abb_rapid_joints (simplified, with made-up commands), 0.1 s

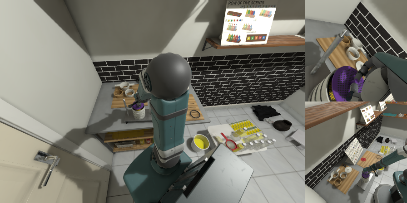R joints 18 5 141 -7 -1, 463 -113 990, 5 -2 -100, 95 -29 5, 1, tips 18 34 106, 19 56 107, 7 44 63. Torso joints 649. Base. Head -39 49. Camera 1 123 1598, 51 -42 -75, -63 -77 0
MoveAbsJ [17.7,5.2,141.4,-6.6,-0.7], v10, fine, tool0;
g_MoveTo 0.9;
Set_thumb [18.0,34.3,105.9];
Set_index [18.6,56.2,107.5];
Set_middle [6.8,44.3,62.6];
Set_torso [648.9];
Set_base [0.0,0.0,0.0];
Set_head [-39.4,48.7];

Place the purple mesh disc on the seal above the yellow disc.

MoveAbsJ [17.8,6.9,141.5,-7.9,-0.7], v80, fine, tool0;
g_MoveTo 0.1;
Set_thumb [18.7,40.4,102.8];
Set_index [19.6,49.4,104.1];
